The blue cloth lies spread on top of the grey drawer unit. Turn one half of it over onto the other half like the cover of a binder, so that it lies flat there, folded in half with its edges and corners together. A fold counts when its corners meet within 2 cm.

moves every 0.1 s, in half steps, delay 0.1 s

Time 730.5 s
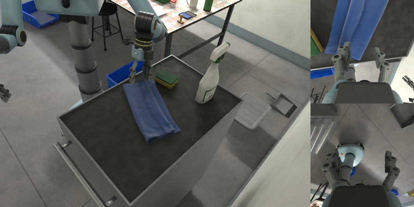C547 R340676412500600501400500502104e342645486 L495645419491596475429476434067e514634498

L442464499488502512530
L455474500492500509500
L474486500496500507500
hold
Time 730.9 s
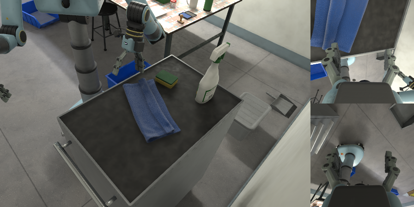C547 R340676412500600501400500502104e342645486 L484638419484593468430466437104e511635496

L497500501
hold
L501500498500502500460
L511504483501502498460
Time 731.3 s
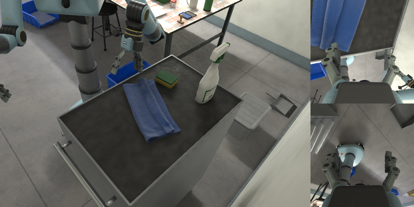C547 R340676412500600501400500502104e342645486 L483637419483593468431465437104e511635496

L525508464502504497460
L537512440504510493460
L547516428506514490460
L551520421506516490460
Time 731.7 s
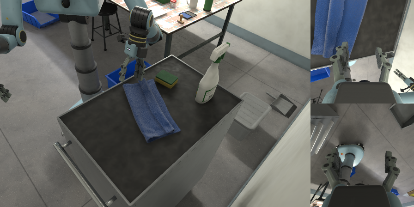C547 R340676412500600501400500502104e342645486 L489640410484594471426469440061e508634491

L551522421505516489460
L551524421503518488473
L550528423504520486500
L552534424503520488500
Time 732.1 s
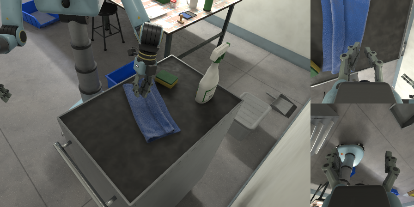C547 R340676412500600501400500502104e342645486 L499645394487597477417477449012e502628478

L550540427503520488500
L549548432502518489500
L546554437501516491500
L539558451500514493500
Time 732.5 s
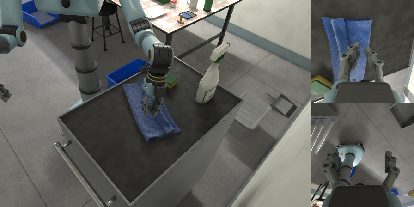C547 R340676412500600501400500502104e342645486 L509654380490598483410484460012e496617466

L531558465500512493500
L520550482499508494500
L512536491498504496500
L507520497498502496500
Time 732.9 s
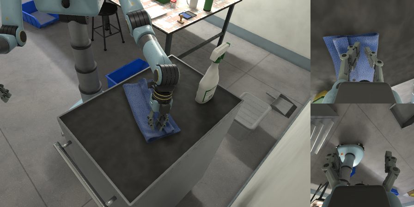C547 R340676412500600501400500502104e342645486 L514665373491598484406486467012e494604458

hold
hold
hold
L501500498498500496500
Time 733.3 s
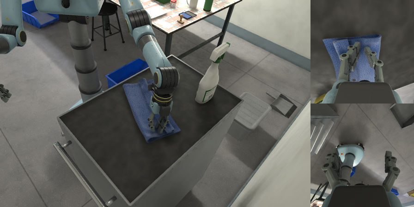C547 R340676412500600501400500502104e342645486 L515667373492598484406487468012e494604457

L504500493499498490500
L504502490499498486500
L504502490499498486500
L503504495499500490500
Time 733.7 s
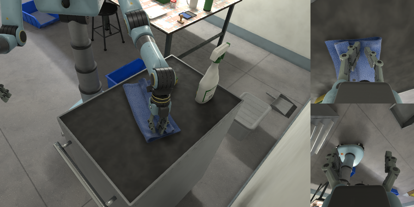C547 R340676412500600501400500502104e342645486 L515668372499599483406494467012e492604457

L504506498
L500506500
L499506502
L499508502
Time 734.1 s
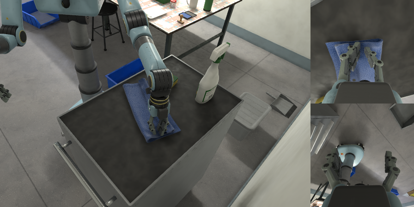C547 R340676412500600501400500502104e342645486 L516669371502598483405496468012e491604456

L500508500
L500498500
L499496502
hold
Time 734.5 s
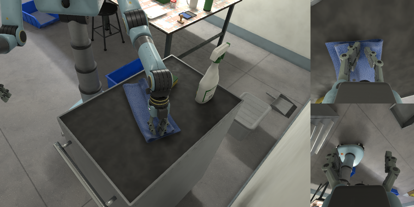C547 R340676412500600501400500502104e342645486 L516669371502598483405496468012e491603456

hold
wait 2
L503496502
L510492504
L524492510
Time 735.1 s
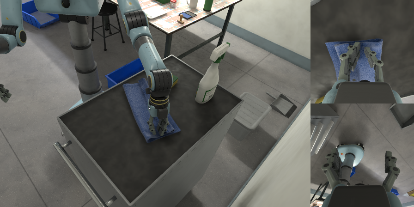C547 R340676412500600501400500502104e342645486 L516669371502598483405496468012e491604457

L536494518
L544498527
L542500535
L538500545
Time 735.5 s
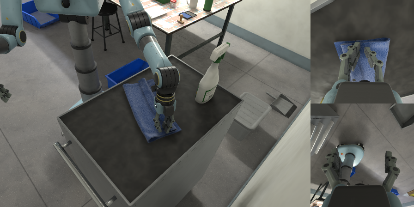C547 R340676412500600501400500502104e342645486 L522668374502598483406496467012e495607459

L532500550
L528500557
L524500560
L519500564
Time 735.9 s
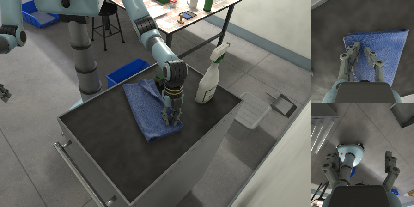C547 R340676412500600501400500502104e341645486 L529668384502598482406496467012e502617469

L516500562
L510500541
L504500517
hold
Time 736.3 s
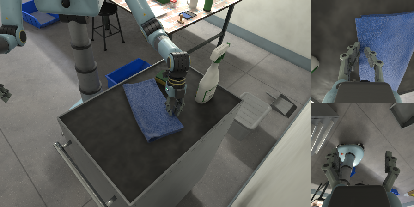C547 R340676412500600501400500502104e341645486 L533668395503598482406497467012e510624480

hold
L499474502500500500540
L496446507502500501540
L486418519501500503540
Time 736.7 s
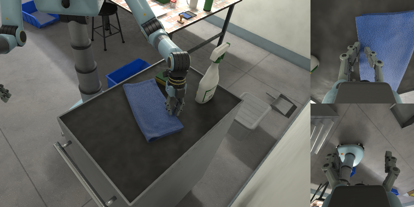C547 R340676412500600501400500502104e342645486 L533666395502598483406496467014e510624480

L472408534500500504540
L460410550500500504540
L452420562500500504540
L447436575500500504539
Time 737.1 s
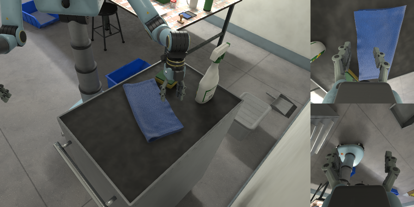C547 R340676412500600501400500502104e342645486 L528649401501598482406494467065e515623484

L443448585499502506500
L443464589
L448476588
L458488575
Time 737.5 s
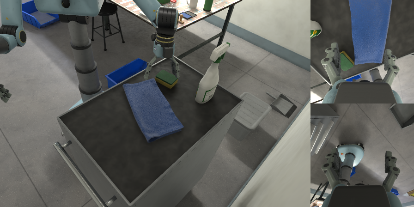C547 R340676412500600501400500502104e341645486 L517638417499598480406492468104e525622497

L469494558
L482498533
L493500515
L498502503501500503500
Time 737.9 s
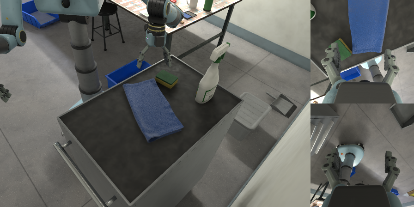C547 R340676412500600501400500502104e341645486 L511636429498598480406492468104e533617507

hold
hold
L500498500
hold
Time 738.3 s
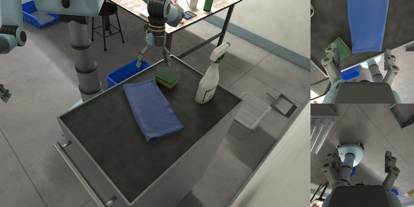C547 R340676412500600501400500502104e342645486 L510636430497598480406491468104e534617508

L506502490500500500460
L517510473501500498460
L529520450502500497460
L540530428503498492460
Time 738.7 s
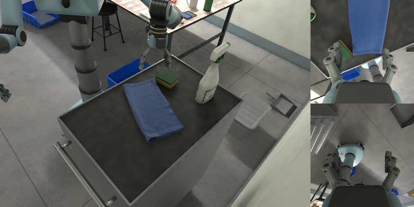C547 R340676412500600501400500502104e342645486 L513637426498598481406491468091e531618505

L546536418504498490460
L550540416502498489466
L550540416502500489500
L549542417500500488500
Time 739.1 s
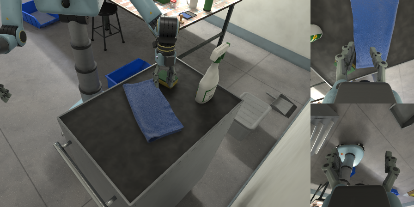C547 R340676412500600501400500502104e342645486 L522645410502599484406497467036e519625491

L548546419500498488500
L548550419500498488500
L546552422500498488500
L543554430497498489500
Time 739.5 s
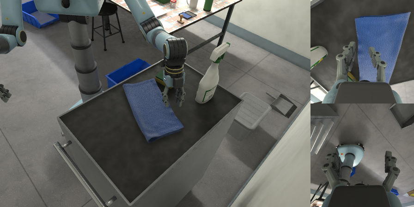C547 R340676412500600501400500502104e342645486 L532655393508599486406503467036e508621476

L536552442497498489500
L527544456
L515530472497500493500
L510514487
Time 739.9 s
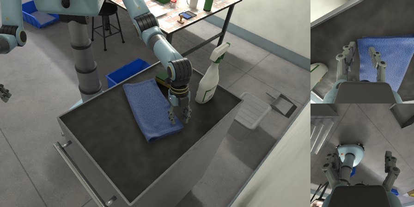C547 R340676412500600501400500502104e342645486 L538665382512598486406507466036e502611465

L504502498498500496500
hold
hold
L500502500
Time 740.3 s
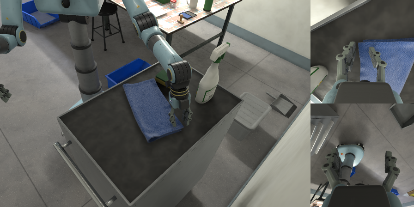C547 R340676412500600501400500502104e342645486 L539666381514598485406509466036e501609463

L500504500
L500506500
L500506500
L500506500
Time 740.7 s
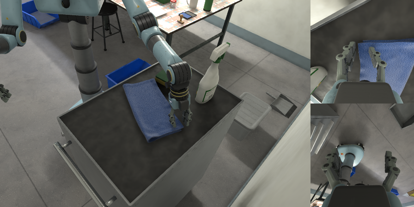C547 R340676412500600501400500502104e342645486 L539667381514598485406509466036e501609463

L500504500
L499504502
L499506502
L499508502
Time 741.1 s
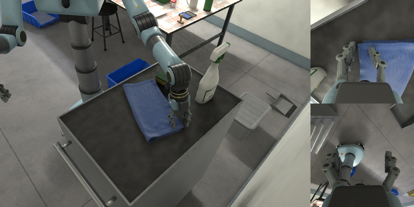C547 R340676412500600501400500502104e342645486 L539669381514598485406509466036e501609463

L500508500
L500498500
hold
hold
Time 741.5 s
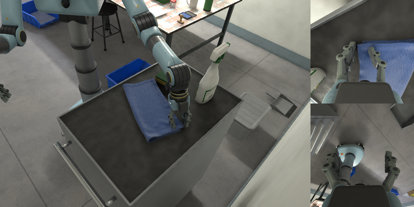C547 R340676412500600501400500502104e342645486 L538669381514598485406508466036e500609463

hold
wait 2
L499498502
L497498501500500500491
L494498499
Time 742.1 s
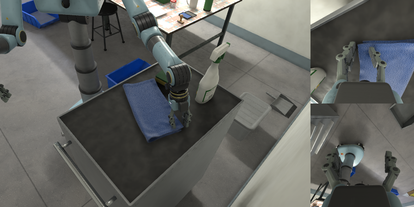C547 R340676412500600501400500502104e342645486 L538669381514598485406509466036e500609463

L490498496500500500481
L488498497
L489498498500500500491
L492500497500500500491
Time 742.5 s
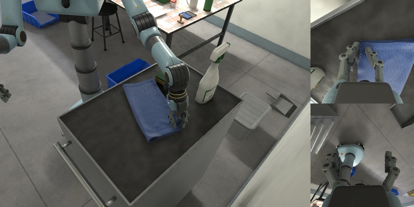C547 R340676412500600501400500502104e342645486 L537669380514598485406509466017e500609463

L494500499500500500494
hold
L497498501
hold
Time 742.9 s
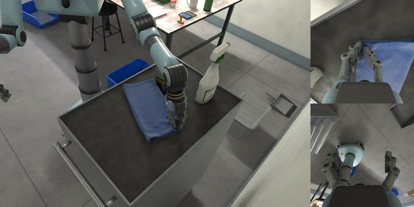C547 R340676412500600501400500502104e342645486 L535669380514598485406509466005e499610463

hold
L500500500500500500490
hold
L500498500
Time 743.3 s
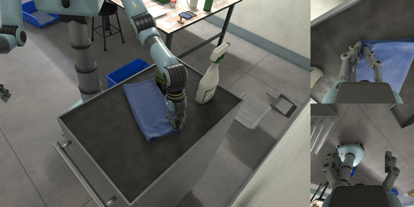C547 R340676412500600501400500502104e342645486 L535669380514598485406509466004e499610463

hold
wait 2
L499498502
hold
hold
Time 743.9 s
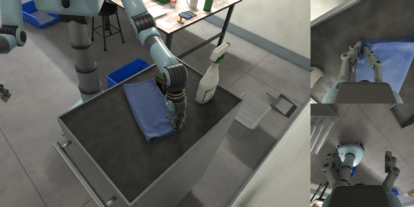C547 R340676412500600501400500502104e342645486 L535668380514598485406509466004e499610463

hold
L497484501
L492468502
L481452505502500501500
L472446507503500502500
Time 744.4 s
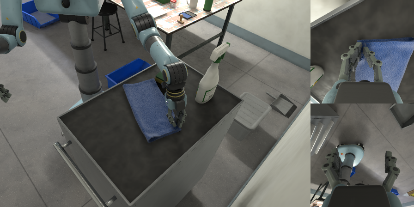C547 R340676412500600501400500502104e342645486 L535665380514598485406509466004e499611463

L465444507
L463450507
L466462510503500502500
L472474507
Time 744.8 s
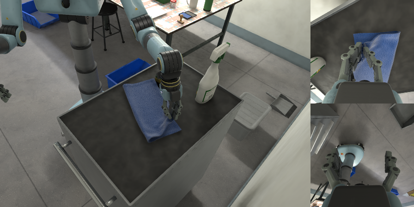C547 R340676412500600501400500502104e342645486 L528655381514598486406508466004e498613464

L483486504
hold
hold
hold
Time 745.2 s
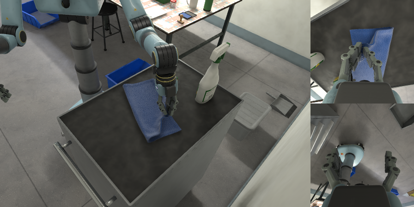C547 R340676412500600501400500502104e342645486 L524651382513598487406508466004e497613464

hold
L506508499
L514518497
L521530492
L525538490
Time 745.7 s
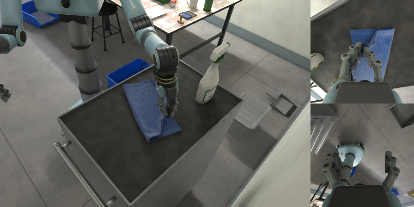C547 R340676412500600501400500502104e342645486 L526653382513598488406508466004e497613463

L525542490499500502500
L523542493
L519536493
L513532494
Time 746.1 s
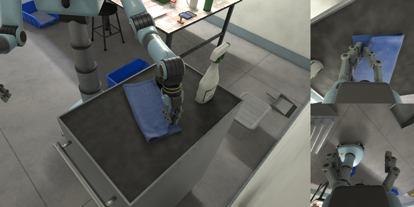C547 R340676412500600501400500502104e342645486 L531662380511599488406507466004e498608461

L508522495
L504514498498500499532
L503506499
L502502501500500500500
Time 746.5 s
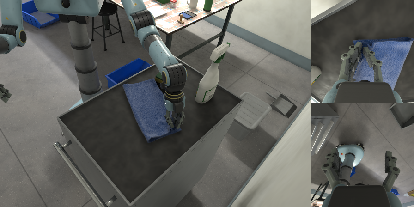C547 R340676412500600501400500502104e342645486 L533667379512599487406507466008e498606460

hold
hold
hold
L499496502
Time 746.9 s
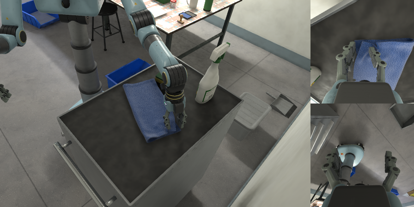C547 R340676412500600501400500502104e342645486 L533667379511599487406507466036e498605460

L502486501
L503474502500500500540
L502460504500500500540
L499452506499500502540
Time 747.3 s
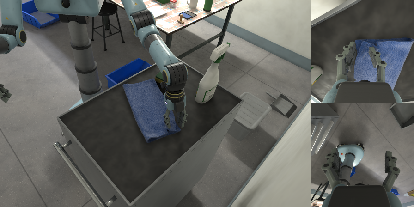C547 R340676412500600501400500502104e342645486 L533665379512599487406507466037e498605460

L492438516498500503540
L489428529498500503540
L484426542498502503534
L479432553497502505500
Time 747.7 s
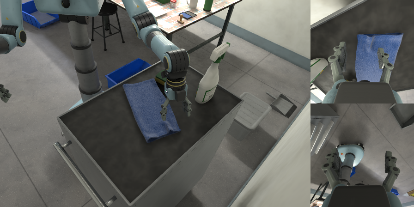C547 R340676411500600501400500502104e342645486 L532653382510598486406505466085e501610464

L475442560497500505500
L475452560497500505500
L477464552498502503500
L484476542499502502500
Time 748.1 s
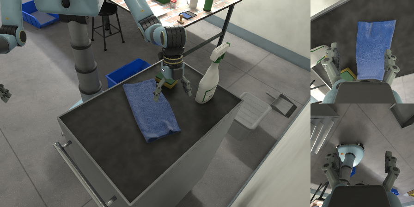C547 R340676412500600501400500502104e341645486 L528640392508598482406502466104e507618473

L490488524
L496496510501500503500
hold
hold
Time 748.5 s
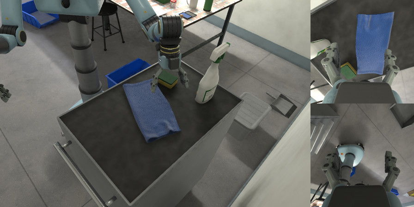C547 R340676412500600501400500502104e341645486 L525637398508598481406501467104e510620477

hold
hold
hold
hold
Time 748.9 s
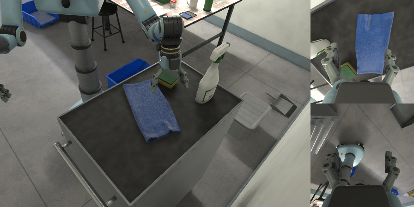C547 R340676412500600501400500502104e342645486 L525637398507598482406501467104e511620477

hold
hold
hold
hold
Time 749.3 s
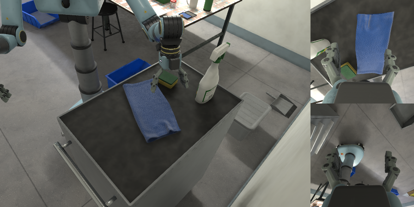C547 R340676412500600501400500502104e342645486 L525637398507598482406501467104e511620477

done
